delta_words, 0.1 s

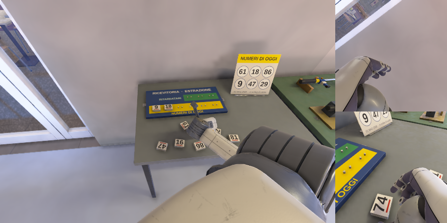R 192 645 491, -14 83 53, 97 0 25, 39, tips 15 9 124, 15 84 125, 6 43 74, -10 40 66, -21 39 59. L -341 118 259, 62 -11 78, 79 4 -62, 96, tips 15 12 123, 21 -106 124, 4 -106 125, -13 -107 122, -28 -104 102. Base. Head -40 48. Camera 712, 0 74 67, 100 0 0

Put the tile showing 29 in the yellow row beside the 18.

R right 23 down 1 near 19 tipnear 1 cw 10 open 1t500500500i500501500m500500500r500500500l500499500 L right 0
